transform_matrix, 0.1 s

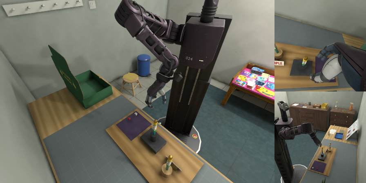R 423 -94 259, 8 30 -95, 67 -72 -17, 47, tips 13 9 104, 20 68 106, 6 69 106, -9 34 55, -18 33 50. Base. Camera 864 35 727, -67 -36 -65, -45 89 -2
matrix: 0.735 0.673 0.080 0.423 0.628 -0.720 0.295 -0.094 0.257 -0.166 -0.952 0.259; gripper: 0.047; thumb: 0.013 0.009 0.104; index: 0.020 0.068 0.106; middle: 0.006 0.069 0.106; ring: -0.009 0.034 0.055; little: -0.018 0.033 0.050
base: 0.000 0.000 0.000

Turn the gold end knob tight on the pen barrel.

done
